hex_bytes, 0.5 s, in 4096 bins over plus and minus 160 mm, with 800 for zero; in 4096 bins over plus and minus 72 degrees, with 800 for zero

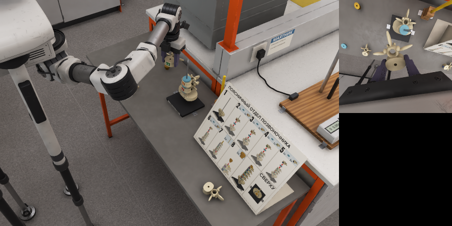R 8 889 1069, 0 100 0, 85 0 -52, 46. Base. Camera 1171, 0 75 66, 100 -1 0

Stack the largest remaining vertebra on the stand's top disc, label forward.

99584775C802806A909C3800800800
